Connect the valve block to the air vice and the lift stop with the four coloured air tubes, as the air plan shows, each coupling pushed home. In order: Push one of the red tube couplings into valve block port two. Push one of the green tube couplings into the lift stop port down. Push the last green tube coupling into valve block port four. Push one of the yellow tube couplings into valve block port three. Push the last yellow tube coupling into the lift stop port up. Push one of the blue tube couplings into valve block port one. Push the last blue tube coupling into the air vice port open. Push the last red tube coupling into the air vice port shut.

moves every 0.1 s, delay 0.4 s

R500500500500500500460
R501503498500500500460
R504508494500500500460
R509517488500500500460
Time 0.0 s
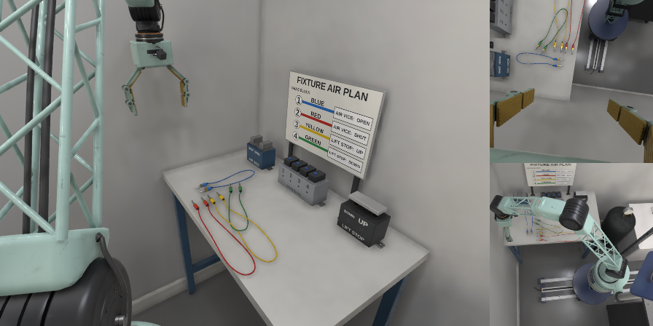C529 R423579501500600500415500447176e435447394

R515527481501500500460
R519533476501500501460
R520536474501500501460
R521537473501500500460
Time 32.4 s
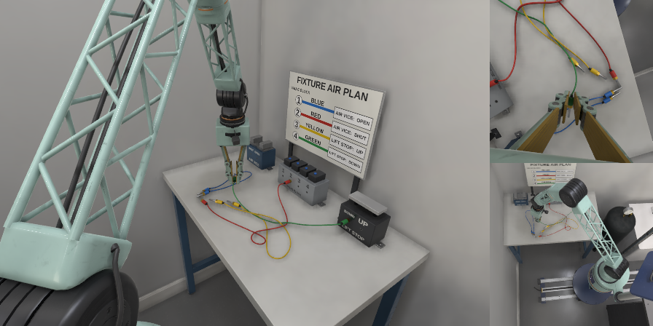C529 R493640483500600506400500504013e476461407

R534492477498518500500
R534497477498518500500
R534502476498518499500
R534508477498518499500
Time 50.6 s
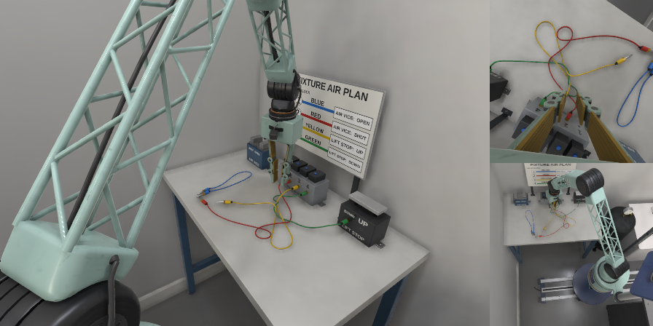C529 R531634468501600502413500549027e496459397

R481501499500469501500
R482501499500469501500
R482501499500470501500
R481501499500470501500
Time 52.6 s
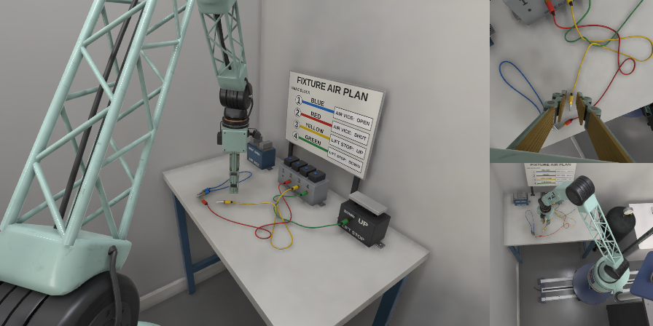C529 R489642466496600500502500400027e475458404

hold
hold
R500505500500501500500
R500511500500501499500
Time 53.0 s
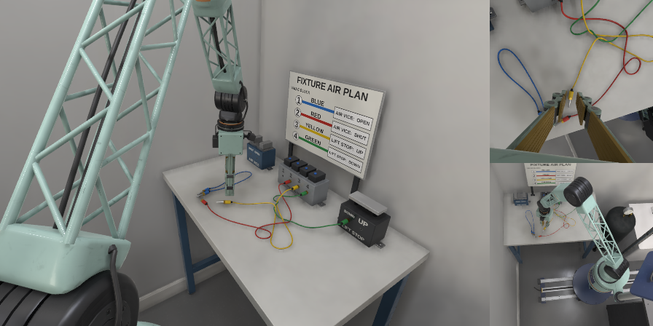C529 R487643466495600499506500400027e475459405

R499518500500502499500
R499521500500502499500
R500521500
R500518500501501499500
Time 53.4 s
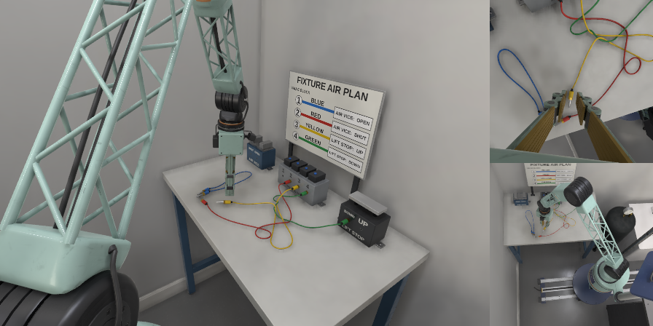C529 R487644466495600499505500400027e475460406

R500512500
R500507499
hold
hold
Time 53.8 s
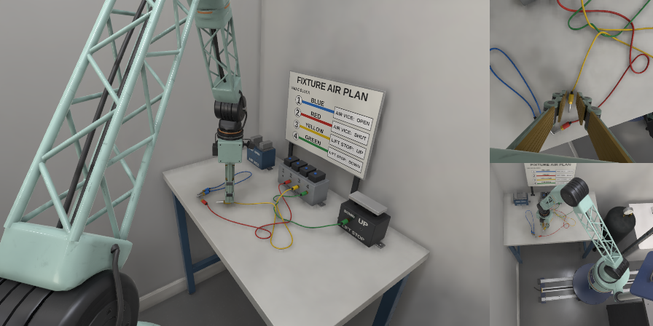C529 R487653466496600499503499400027e476465411

R500500500
R500500500500500500480
hold
hold
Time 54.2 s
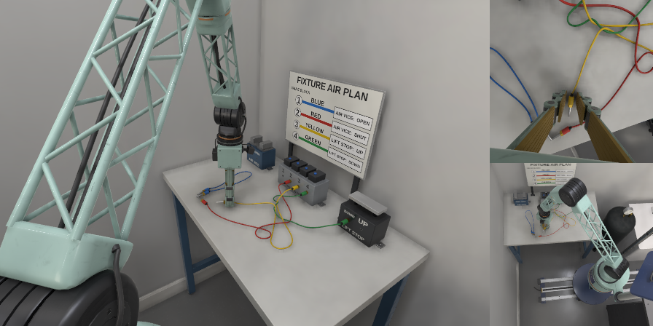C529 R487655465497600500502500400027e476466412

hold
hold
hold
hold
hold
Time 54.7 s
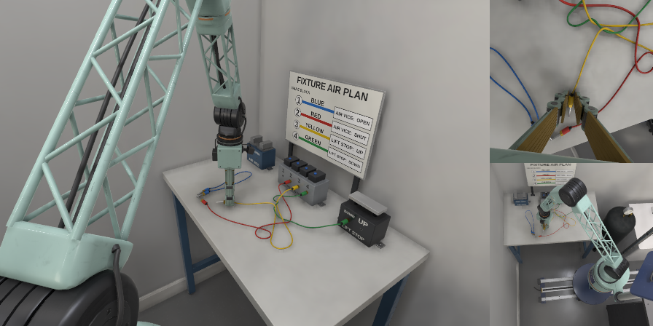C529 R487655465497600500502500400013e476466412

R500497500
R501493500
R503487498500502500500
R505480496500504500500
R510472492500508500500
R515467489499512500500
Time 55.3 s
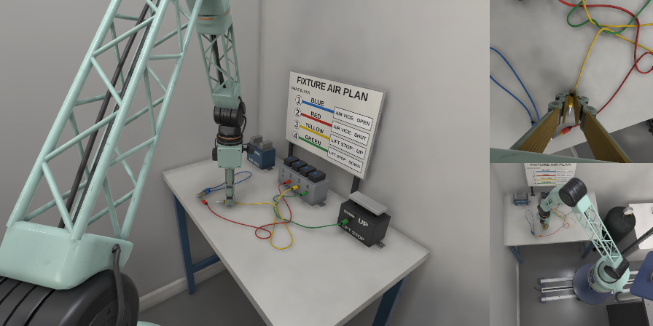C529 R487654465497600500502500400013e476466411

R520467485499516501500
R524471481499520500500
R529478478499523500500
R531483477498526500500
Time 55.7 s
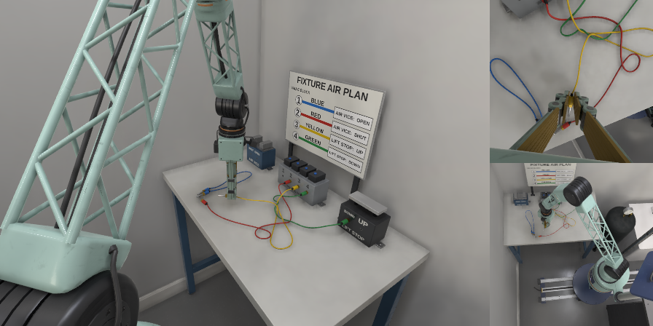C529 R491643462497600501491501400013e477457403

R533488476498528499500
R534492474498528499500
R535494473498529499500
R536493473498529499500
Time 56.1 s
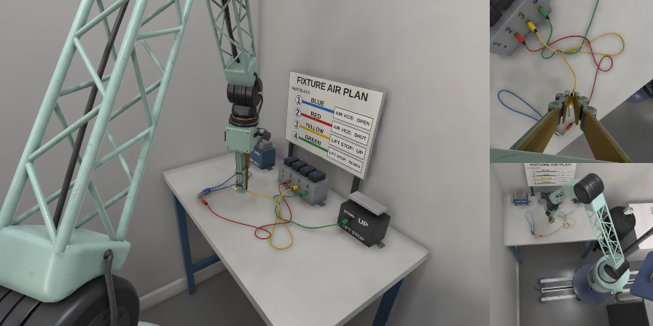C529 R502633453496600502459501409013e483449391

R535493473498529498500
R534494474498529498500
R534496474498529499500
R535498473498529499500
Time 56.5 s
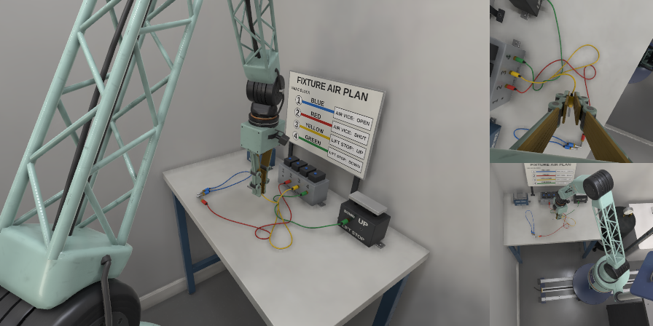C529 R517629442497600503424499435013e491446382

R535502473498529499500
R534505474498529499500
R535509474498529499500
R535511473499529498500
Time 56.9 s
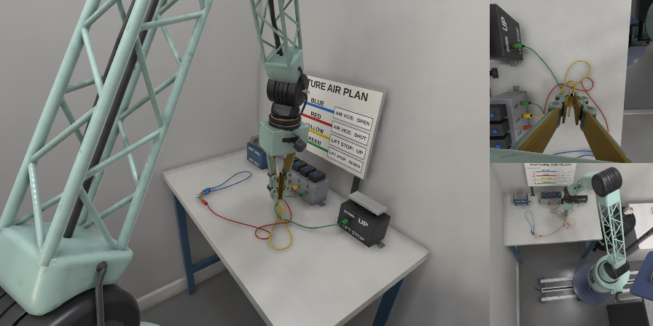C529 R532627431498600502404499473013e498444375

R535512473499530498500
R535511473499530498500
R535511474499529499500
R535512475499528499500
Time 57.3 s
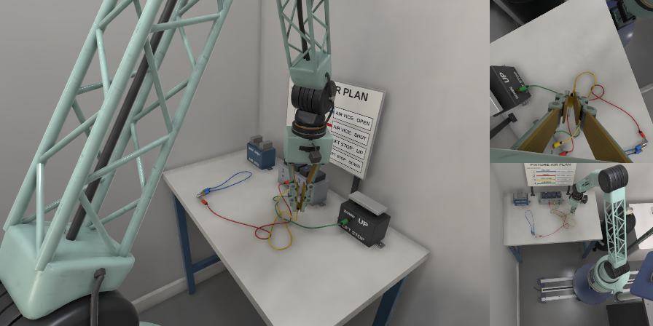C529 R546630419498600502401498516013e508445370

R534513478499527499500
R531513483499525498500
R527514491498521498500
R525515498499516498500
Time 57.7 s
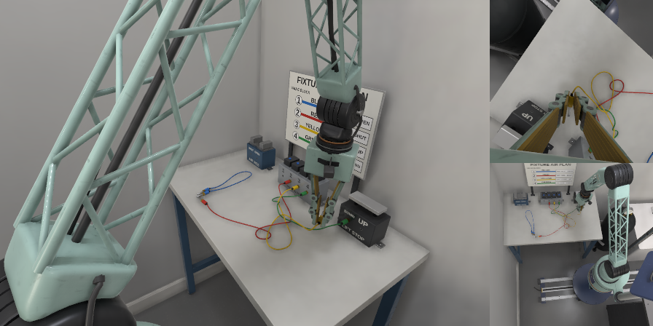C529 R561635408499600502417498556013e519448365

R521514504499512499500
R515512506500509499500
R510509507500505498500
R506506504500503498500
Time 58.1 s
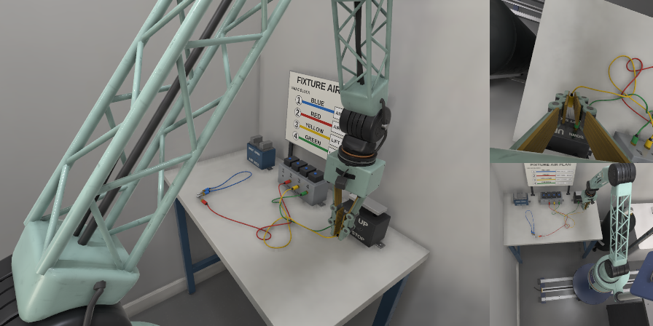C529 R573641403500600501439499579013e529453364

R503502502
R501500501
hold
hold
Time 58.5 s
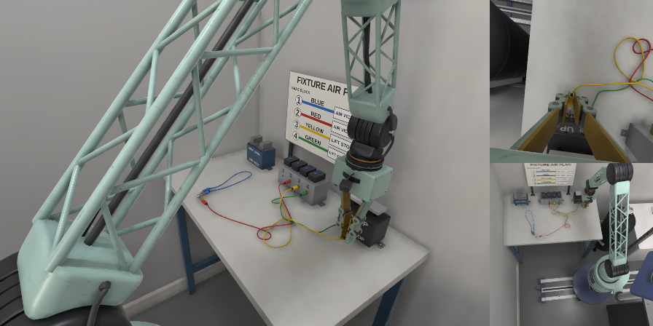C529 R578645405501600500447500585013e532458367

hold
R501500500
R503500502
R505500503
R505500503
R505500503
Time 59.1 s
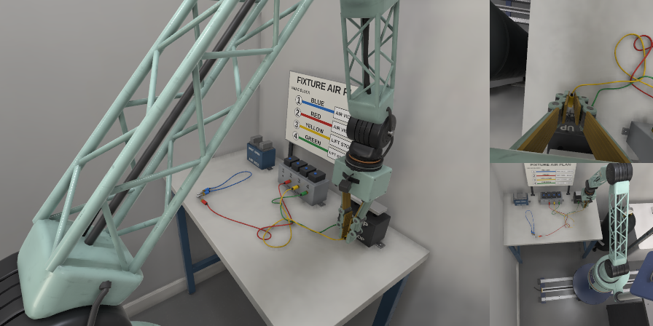C529 R578645406501600501447500585013e532458367

R505500503501500500500
R505500503
R505500503
R505500503
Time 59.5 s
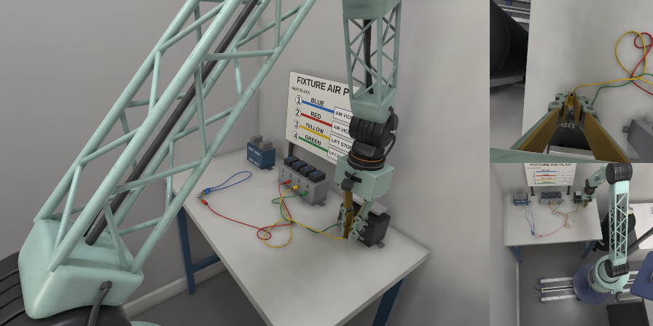C529 R580645407501600500447500585013e533459368

R506500504
R505500503
R505500504
R506500504
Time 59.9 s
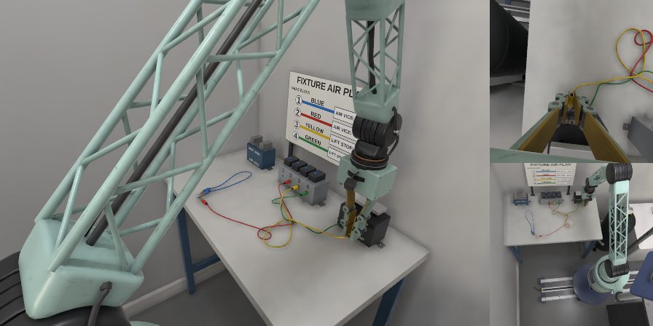C529 R582645408501600501447500585013e534460368

R506500504
R506500504
R506500504
R507500505
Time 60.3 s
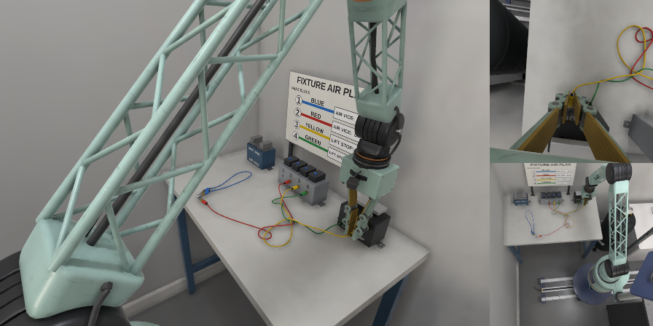C529 R584645409501600501447500585013e535461368

R508500506
R509500506
R509500506
R508500506
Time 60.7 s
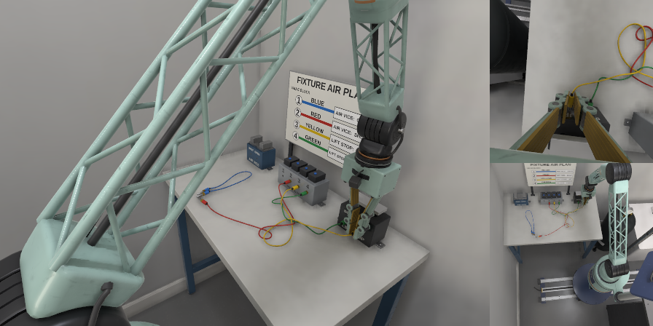C529 R586645410500600501447500585013e536461369

R508500506
R509500506
R500500500501500499500
hold
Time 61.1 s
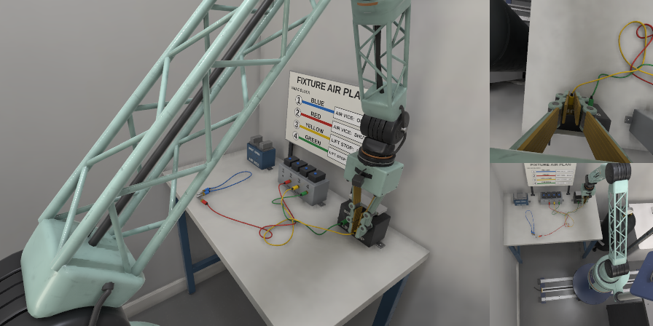C529 R587645411499600500447500585013e537463369

hold
hold
hold
hold
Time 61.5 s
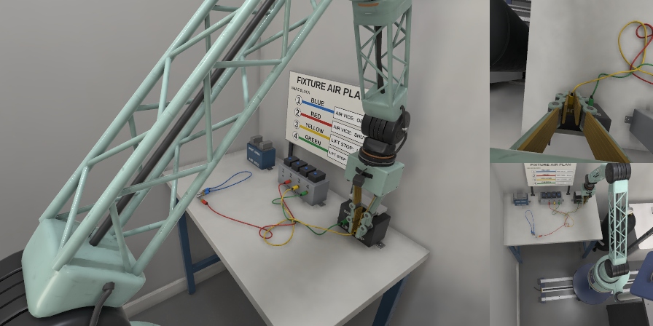C529 R588645411500600501447499585013e537462369

R500500501500500498514
R500499500
R499496500
R497493498
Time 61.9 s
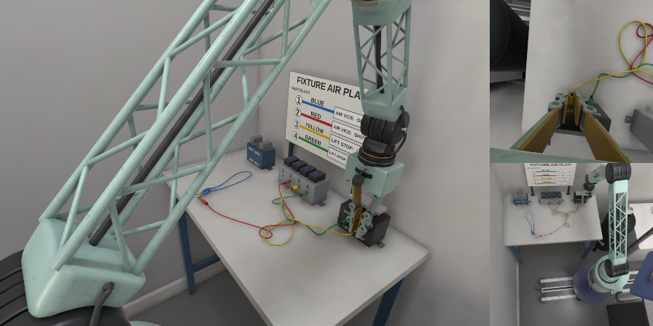C529 R588645411500600501447499585013e537462369

R492487496
R487483493500499500500
R480481494500496500500
R474483498500491501500
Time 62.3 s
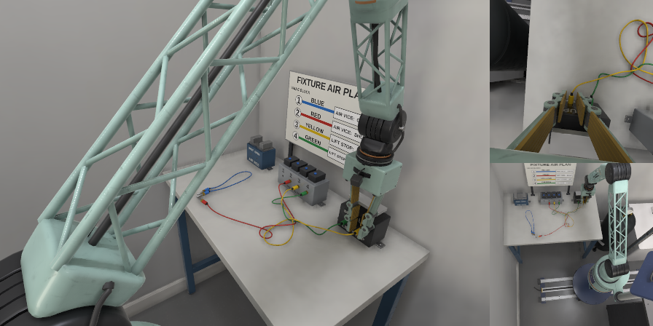C529 R587644411501600500447500585027e535461369

R470487507499484501500
R468492515499479501503
R466498523499474501503
R466500527500471501497
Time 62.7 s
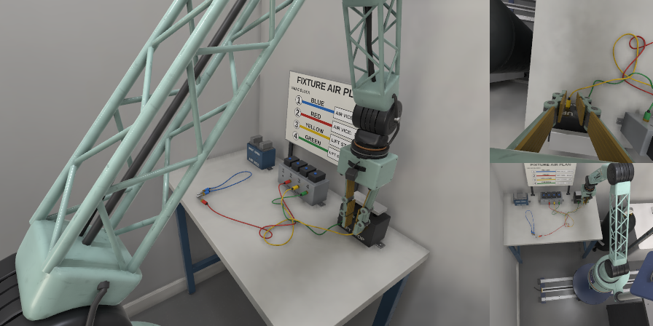C529 R579636409502600501442500581027e528453365

R467500529500470501500
R467500529500470501500
R467501529500469501500
R467501529500470501500
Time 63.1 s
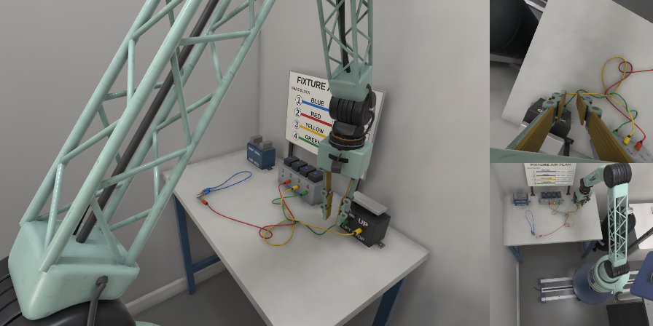C529 R565634418502600501416501555026e519451371

R467501529501470502500
R467501530501470502497
R467501529501470501500
R466501529501470501500
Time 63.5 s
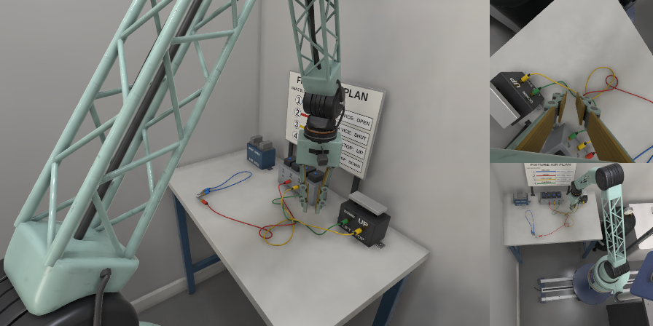C529 R551635430502600500401502512026e510451379

R467500529501470502500
R467501529501470502500
R467501529501470501500
R466501529501470501500
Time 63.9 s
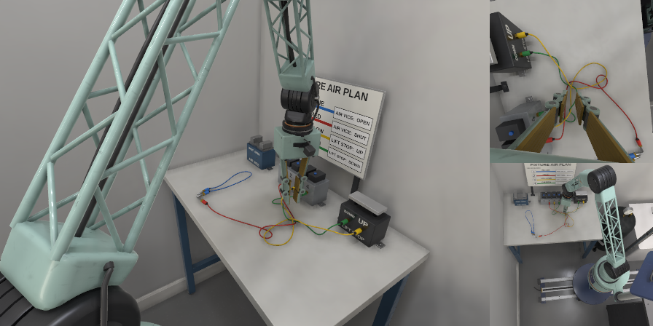C529 R537635443501600500405501468023e502452386

R467501530501470501503
R467501529501470502503
R467501529501471502503
R467501529501471501495
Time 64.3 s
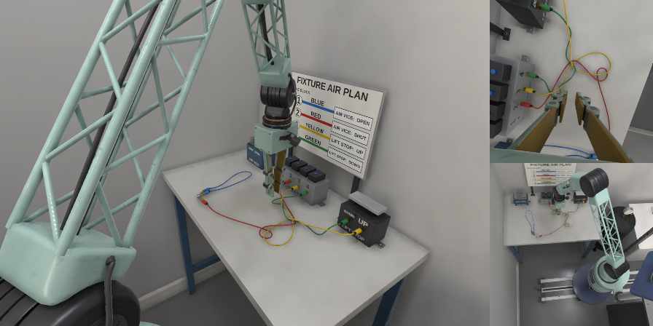C529 R523635456500600500429500429023e493455393

R467501529501470501500
R467500529501470501493
R467500529501470501500
R466501528501470501500
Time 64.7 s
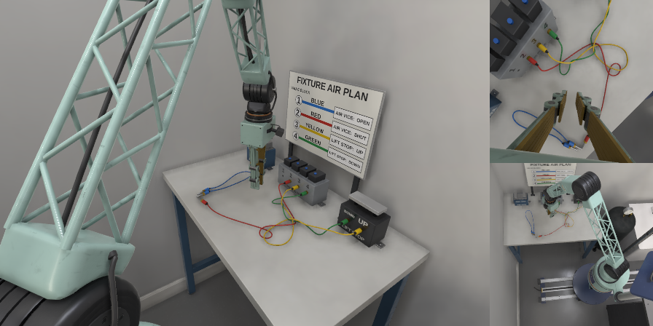C529 R509635468500600500466499406025e485458400

R467502529501471502500
R468504528501472502500
R470507527501473501500
R472510525501476501500
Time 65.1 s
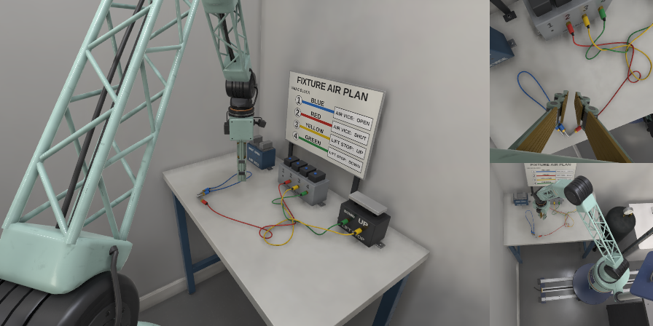C529 R495635481500600499511499401019e476461407

R476512522502481501500
R481513517502485501500
R486511511501490501500
R492507507501494501500
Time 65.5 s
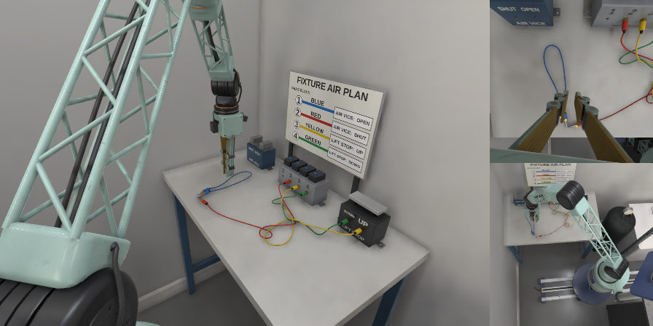C529 R482638492499600498549498413019e468467415

R497503503
R499501501
hold
R500500500
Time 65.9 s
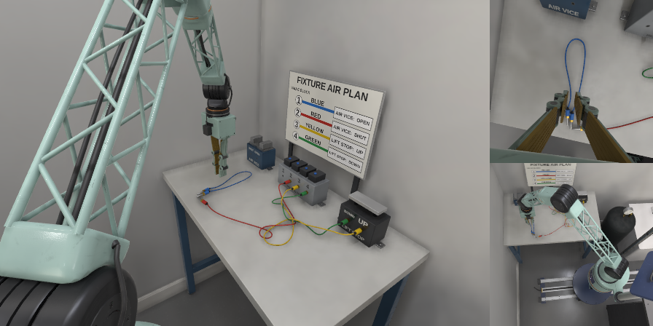C529 R475643498499600498563499423019e465472419

hold
hold
hold
R500505500
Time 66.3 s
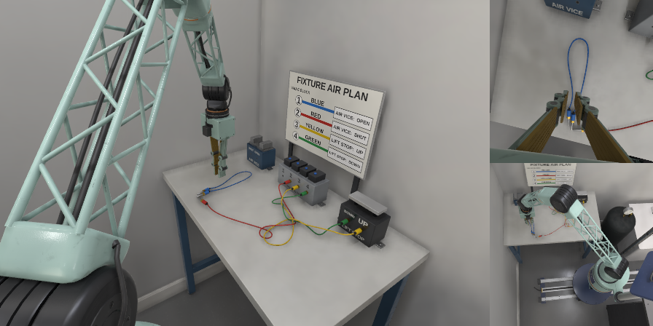C529 R475643498499600499564500423019e465472419

R501510500501500499500
R501517499
R500520499501499499500
R500521500
R500518500
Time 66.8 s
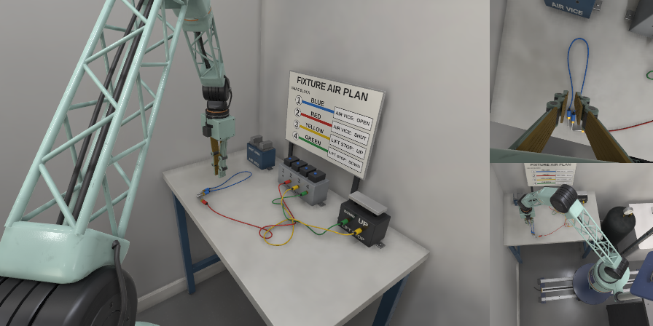C529 R475645498499600499564500423019e465473420

R500512500
R500508500500501500491
R498504501500502500500
R496502504500503500500
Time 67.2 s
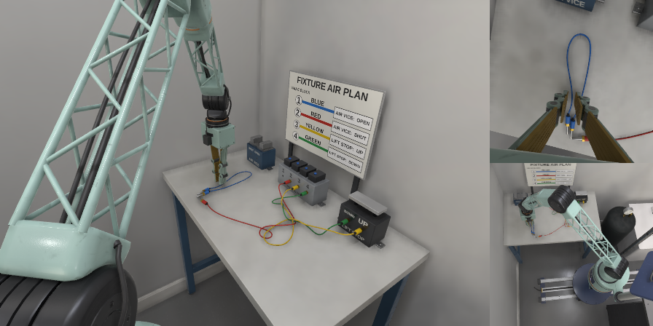C529 R475653498500600500564500423019e465478424

R493500508501505500500
R491500511500507500500
R489500513500509500500
R489501513500509500500
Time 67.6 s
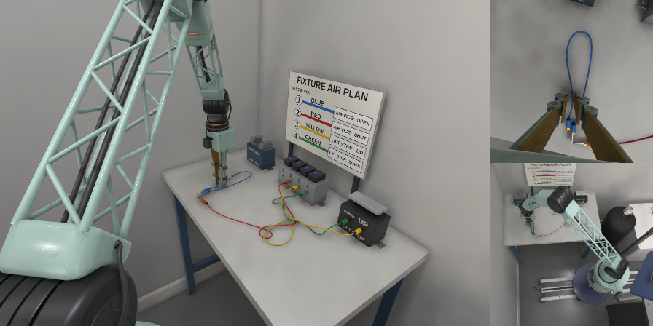C529 R475655499500600500562500422009e465479425

R491500512501508500500
R493500509501506500500
R495500506501504500500
R497500503
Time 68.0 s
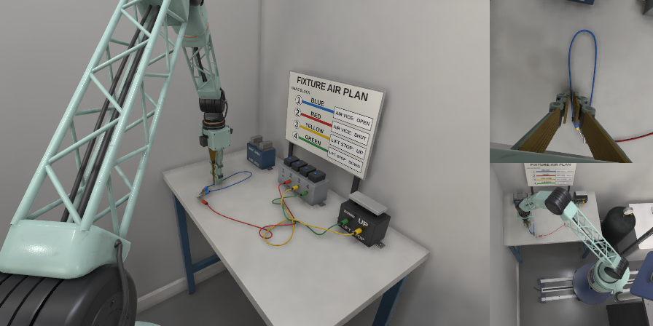C529 R470656504500600500552500415009e462482427

hold
hold
hold
R498500499500497500522
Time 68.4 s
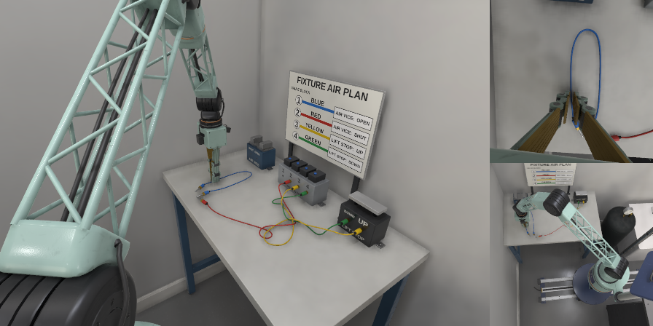C529 R468655507500600500547500412009e460483428

R496500498499493500500
R493500496499489501500
R492500495499486501500
R491499494499484501500
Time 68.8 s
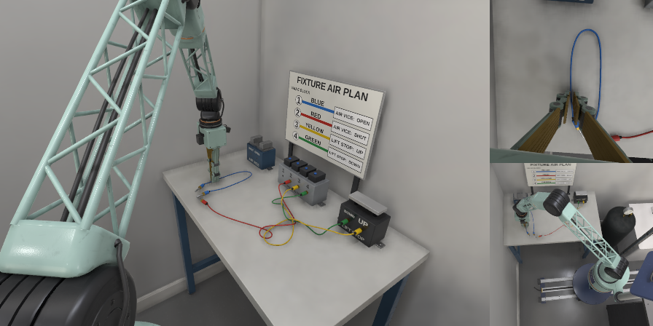C529 R468655507500600500548500412009e460483428

R490499494499483501500
R491499494499483501500
R491499494499484501500
R491500494499484501500
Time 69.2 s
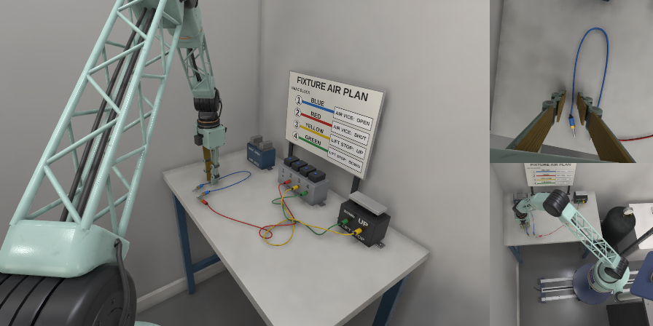C529 R465655505499600499564500424031e458482428

R491500492499485501500
R491500489499488501500
R492500486500491500500
R494501487500494500500
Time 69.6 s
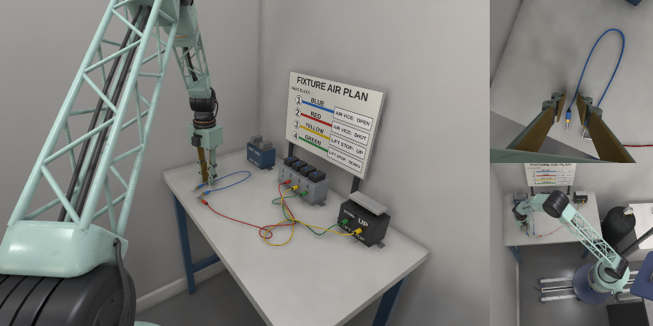C529 R461655502499600498581500442031e456481427

R496501490499496500500
R498501496
hold
R500500500500500501476
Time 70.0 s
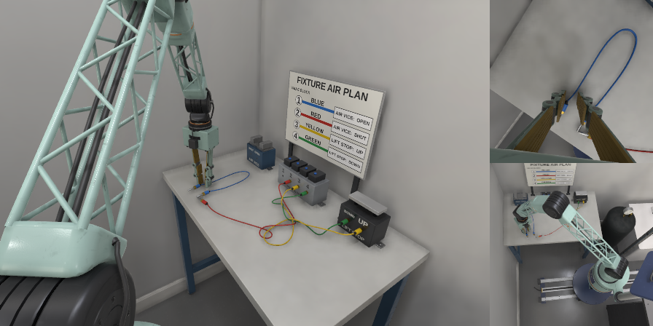C529 R457655497499600498589500454031e454478425

hold
hold
hold
hold
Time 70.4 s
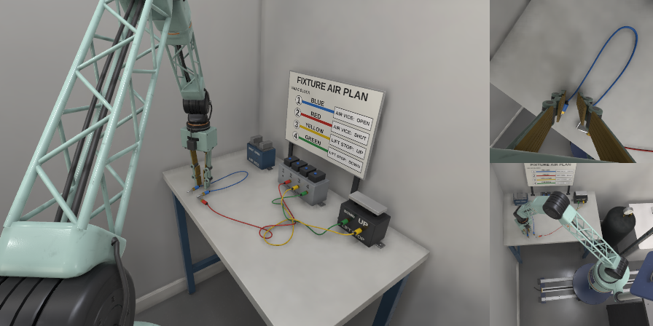C529 R457655496499600497590500456031e454478425

hold
hold
hold
R500500500500500499523
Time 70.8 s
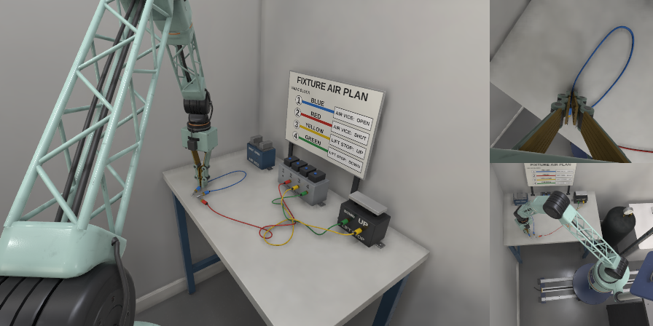C529 R457655496498600497590500456004e454478425

hold
hold
hold
hold
hold
